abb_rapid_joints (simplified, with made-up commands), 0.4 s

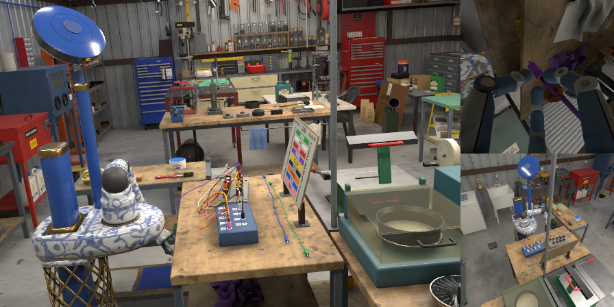R joints -101 91 -17 83 -30 35 154, 236 334 606, 59 -32 -74, 65 -35 68, 18, tips 0 -17 147, 15 9 147, -15 9 147. Torso joints 579. Base. Camera 471 -1662 1685, 3 96 -27, 100 -6 -7
MoveAbsJ [-100.5,91.4,-16.8,83.3,-29.7,35.4,154.1], v10, fine, tool0;
g_MoveTo 18.3;
Set_thumb [0.0,-16.7,146.7];
Set_index [15.1,8.8,146.9];
Set_middle [-15.1,8.6,146.6];
Set_torso [579.5];
Set_base [0.0,0.0,0.0];

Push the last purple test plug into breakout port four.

MoveAbsJ [-100.2,91.9,-17.1,83.2,-29.9,34.7,154.1], v10, fine, tool0;
g_MoveTo 18.0;
Set_thumb [0.0,-17.4,146.6];
Set_index [15.0,9.3,147.0];
Set_middle [-15.8,8.5,147.2];
